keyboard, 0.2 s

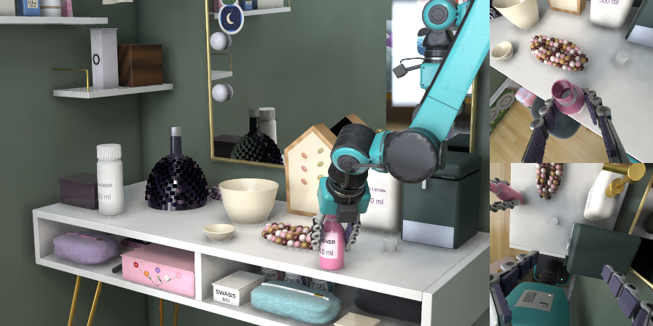R 389 228 1418, 0 100 0, 57 0 82, 116. L 164 394 1288, -6 79 61, 100 0 9, 46. Camera 447, 0 19 98, 100 1 0

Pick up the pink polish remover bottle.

L> a3 r11 w2 x9
